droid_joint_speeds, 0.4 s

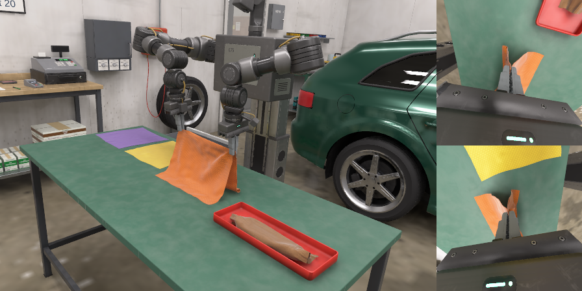R joints 98 10 -106 108 -69 10 100, 428 -53 998, -12 5 -99, -99 3 12, 2. L joints 100 40 -113 117 -71 7 74, 433 264 983, -13 -5 -99, 99 -2 -13, 3. Torso joints 816. Base. Camera 1307 1061 1389, -67 -67 -31, -72 69 5

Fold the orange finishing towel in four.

[0.18, 0.02, 0.10, 0.05, -0.04, 0.37, 0.04, 0.96, 0.27, 0.02, -0.03, 0.10, -0.04, 0.38, 0.08, 0.96, 0.002, 0.000, 0.000, 0.000]
